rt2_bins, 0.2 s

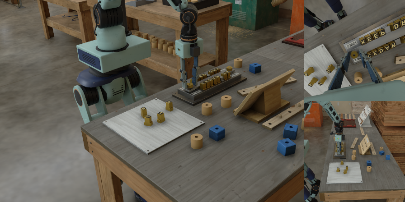R 392 131 67, -2 1 -100, 18 98 1, 37. Base. Camera 1372 -797 704, -71 53 -47, 62 78 -7

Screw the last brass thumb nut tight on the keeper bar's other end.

0 127 128 128 127 125 128 214 128 128 128
